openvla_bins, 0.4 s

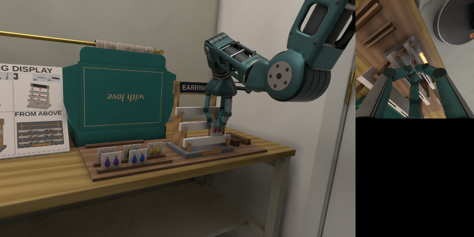R 129 15 755, -8 97 23, -50 16 -85, 2, tips 0 -9 152, 9 5 153, -7 4 152. Base. Camera 254, 6 -98 -19

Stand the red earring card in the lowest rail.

127 133 129 159 126 147 0 128 128 128 128 128 128 128 128 128 128 128 128
